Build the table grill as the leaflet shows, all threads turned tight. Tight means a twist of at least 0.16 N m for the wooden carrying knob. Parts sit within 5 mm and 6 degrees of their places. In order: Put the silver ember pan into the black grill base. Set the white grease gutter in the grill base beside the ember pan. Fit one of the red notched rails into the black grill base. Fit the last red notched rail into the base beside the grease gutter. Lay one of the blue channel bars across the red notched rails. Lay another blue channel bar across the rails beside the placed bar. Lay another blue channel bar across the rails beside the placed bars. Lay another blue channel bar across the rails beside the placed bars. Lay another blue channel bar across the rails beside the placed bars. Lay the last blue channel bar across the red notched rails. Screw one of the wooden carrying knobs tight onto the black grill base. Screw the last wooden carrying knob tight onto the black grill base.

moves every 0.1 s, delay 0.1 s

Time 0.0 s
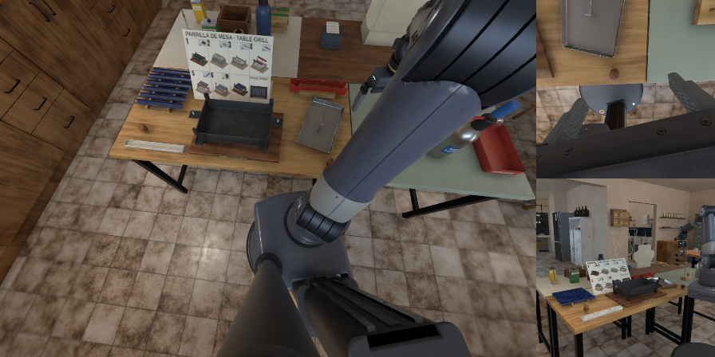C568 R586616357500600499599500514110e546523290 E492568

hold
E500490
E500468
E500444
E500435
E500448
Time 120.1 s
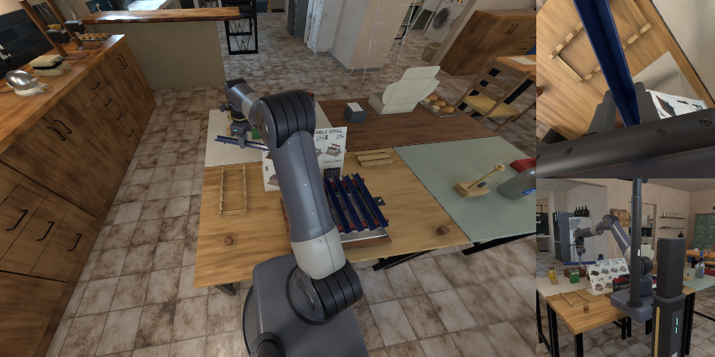C552 R478633396500600500530500595028e508550322 E492552

R541511470500519500500
R540510470500519499500
R540510470499519499500
R540510471500518500500
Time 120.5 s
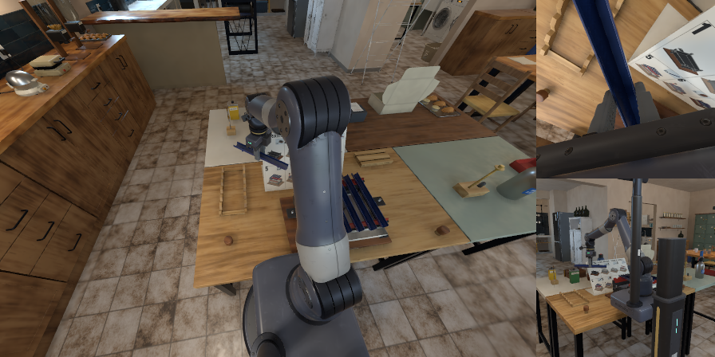C552 R495638383500600500556500583028e517540312 E492552

R540510470500519500500
R540509471500519500500
R540510471500519500500
R541511470499519500500
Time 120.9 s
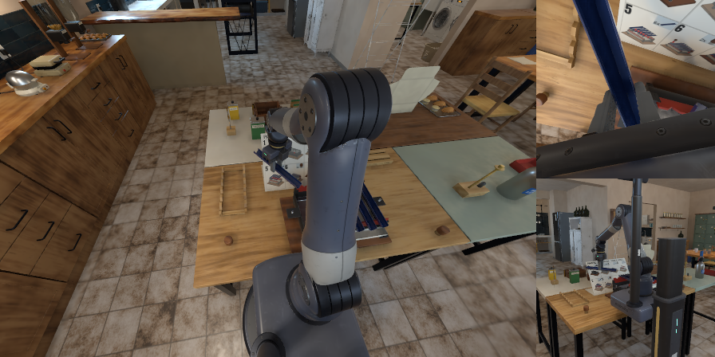C552 R512643370500600500578500563028e525534304 E492552

R539510471499518499500
R540510471500519499500
R540510471500519500500
R539510472500518500500
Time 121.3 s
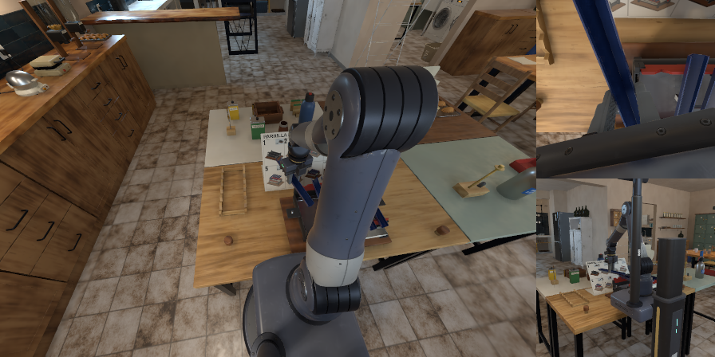C552 R529648358500600500592500539028e531531297 E492552

R536509474500517499500
R529508479500513499500
R520505485500509500500
R510502492499505500500
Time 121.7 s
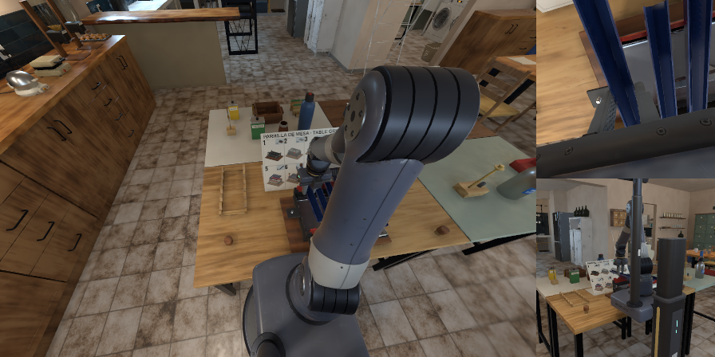C552 R543652348500600500599500517028e536529292 E492552

hold
hold
R500499500
hold
hold
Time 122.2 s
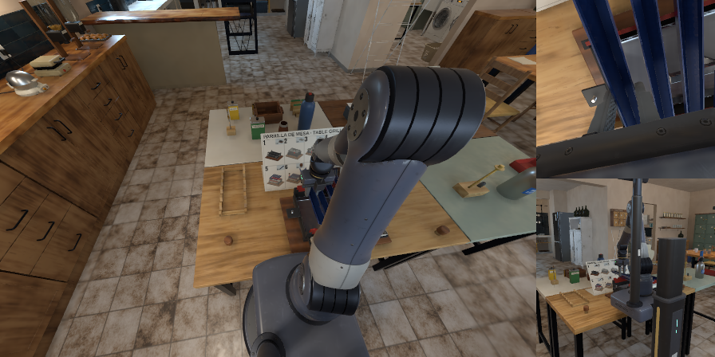C552 R544652346500600499599500514028e537529292 E492552

hold
R500500500
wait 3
R501501493
R502504486
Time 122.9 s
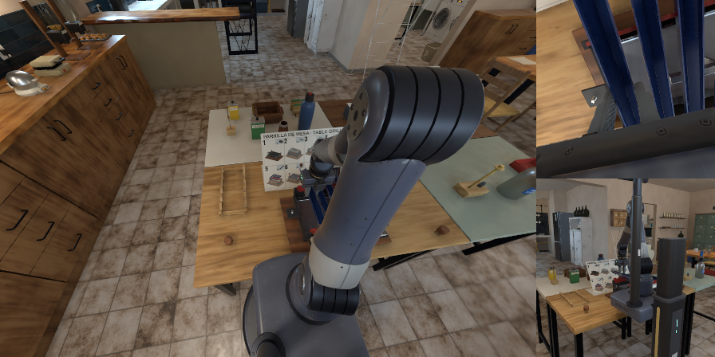C552 R544652347500600499599500514028e537529292 E492552

R503507482501500500500
R503510482
R502513487
R501514493
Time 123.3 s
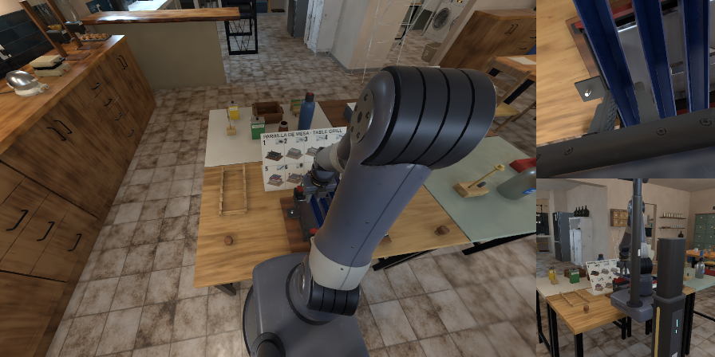C552 R545655340500600500599500514028e537528290 E492552

R501513498
R501512498
R500507499
hold
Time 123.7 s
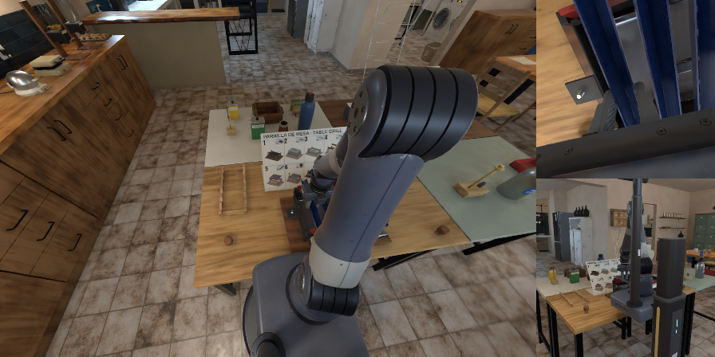C552 R545662338500600500599500514028e538530295 E492552

hold
R500501499
R500500499500500500510
R500500499500500500508
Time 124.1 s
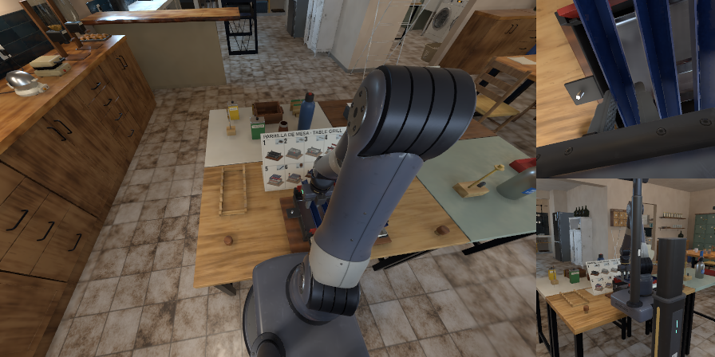C552 R545661338500600500599500514028e538530295 E492552

R500499500
hold
hold
hold
R500490500
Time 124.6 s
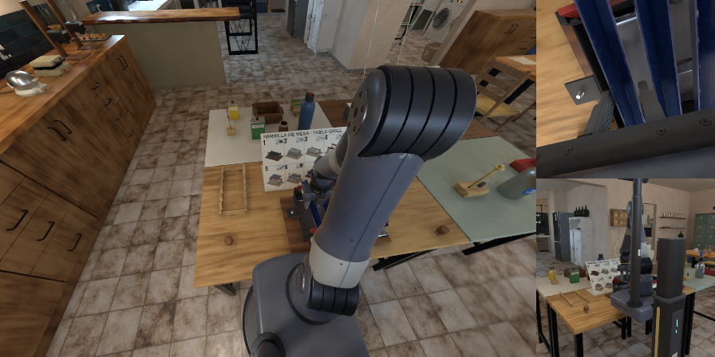C552 R545661338500600500599500514036e538530295 E492552

R498481499500499500503
R492476497500493500500
R483478494500485500507
R471493491500475500500
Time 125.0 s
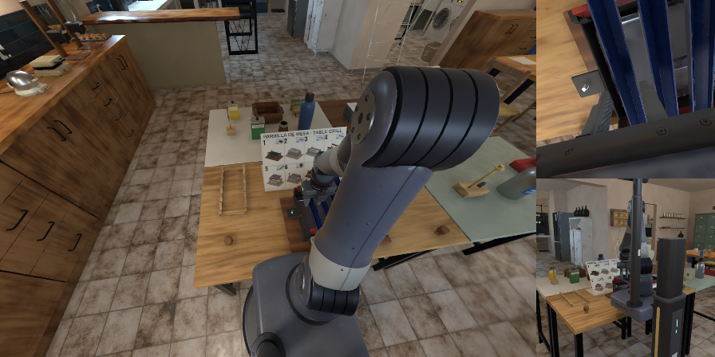C552 R544655338500600500598500519039e537528288 E492552

R460510488500466500505
R455518487500461500500
R454518486500460501505
R454518486500459501500
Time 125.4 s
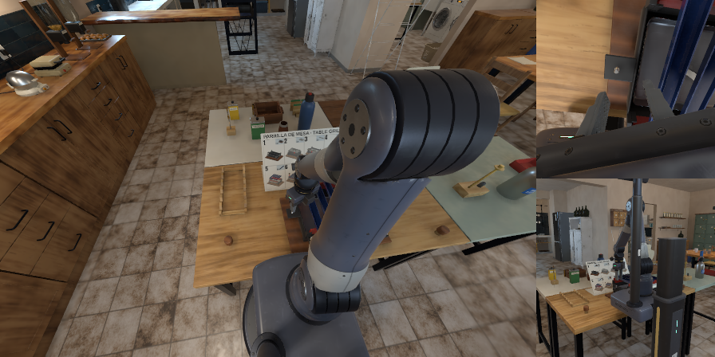C552 R528656333501600500580499560048e532527286 E492552

R455518486500460501503
R455518487500461501500
R455518487500460501500
R455518487500460500500
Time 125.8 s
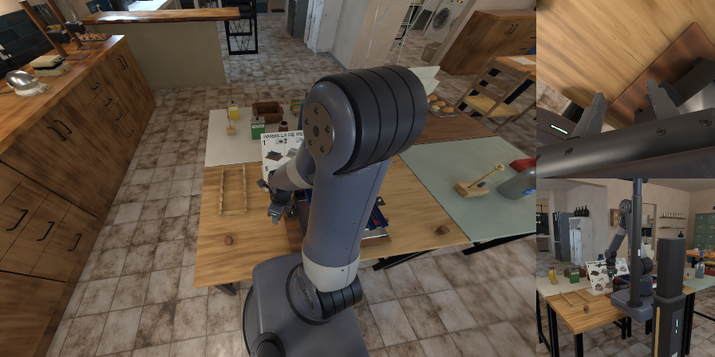C552 R508664328500600500532500595056e523530292 E492552

R454518486500460500500
R454517487500461501500
R455517487500460501503
R454518487500460501500
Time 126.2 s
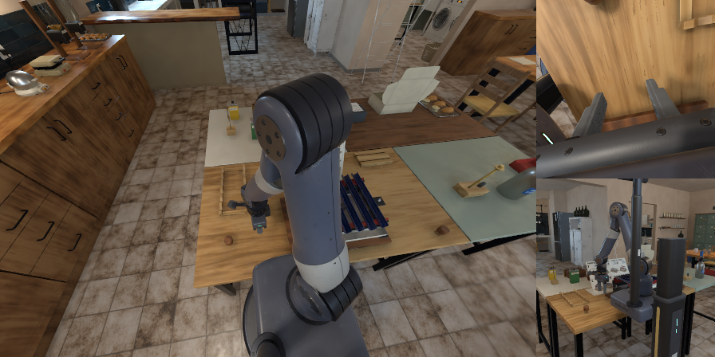C552 R489672322501600500473500596056e508534296 E492552

R454518487500460501500
R456517487500462501500
R460516488500465501500
R469512491500473501500
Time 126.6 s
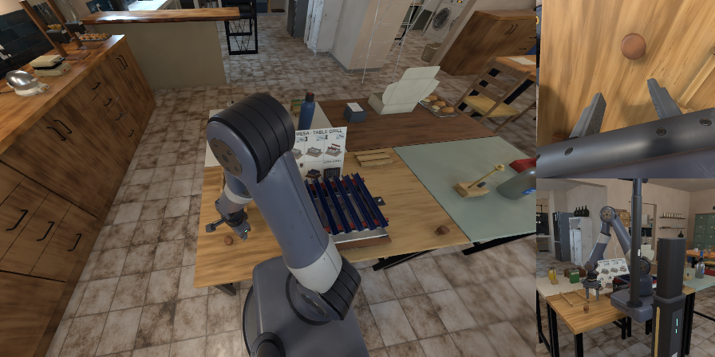C552 R470679317501600500424500565059e493541297 E492552

R479508494500481501500
R490503497499490501500
hold
hold
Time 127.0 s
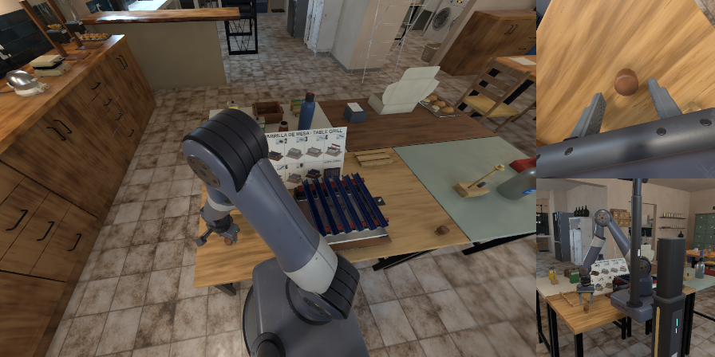C552 R460683314500600500408500540059e486545296 E492552

R501500500
R501500500501500500497
R500500500501498500497
R500499500500495500500
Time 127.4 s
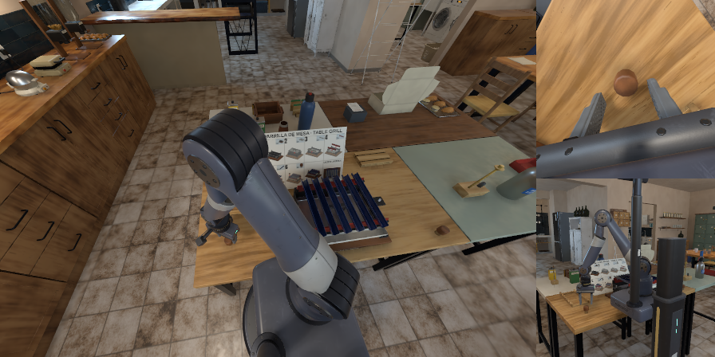C552 R459683314500600500408500540056e486545296 E492552

R500500499500491500500
R501501499500488500496
R501504499500488500500
R500508500500489500500
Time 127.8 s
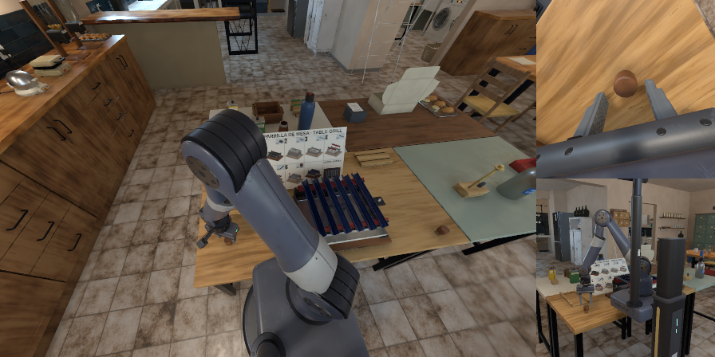C552 R459684314500600500404500528052e485546296 E492552

R500514500500493500500
R501519500
R501519500
R501515500
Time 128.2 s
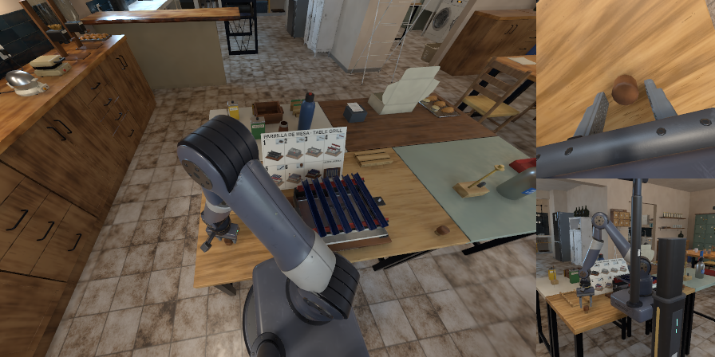C552 R459689314500600500402500517052e481550299 E492552

R501508499
hold
hold
R501499500500500501460
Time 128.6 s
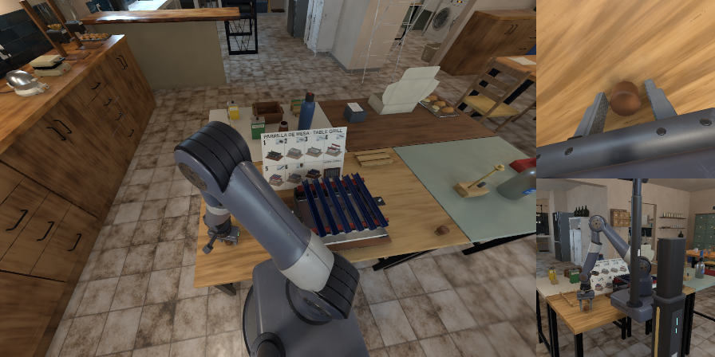C552 R459694314500600500402500518052e478553301 E492552

R501499500500500500460
R501500500500500500460
R501500500500500500461
R501500500
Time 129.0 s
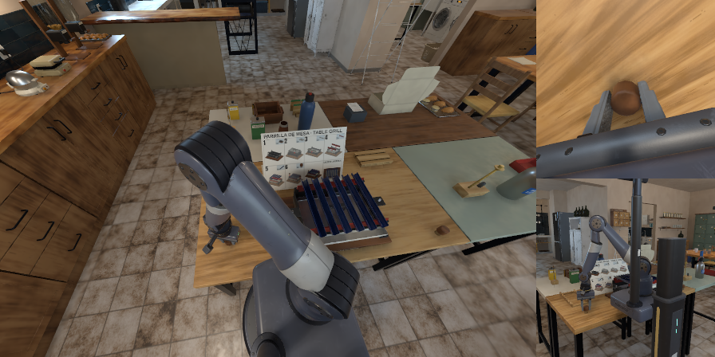C552 R459694314500600500402500518035e479553301 E492552

hold
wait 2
R502490500
R506479501
R521473505
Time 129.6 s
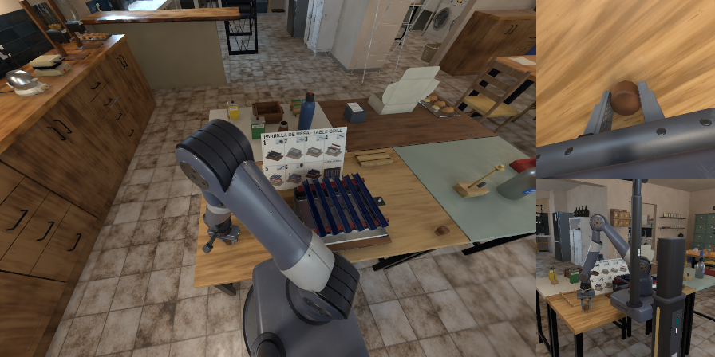C552 R460691314500600500402500518034e480552300 E492552

R535472508500499500500
R544473510
R548476512
R550477512
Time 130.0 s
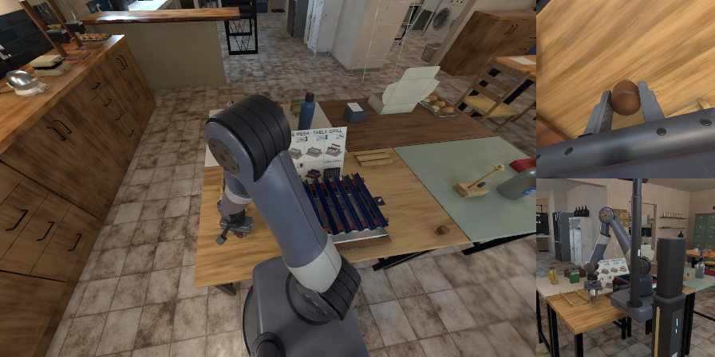C552 R475679317499600500401500517034e494542299 E492552

R552477512
R550477512500499500500
R550477512
R551476512
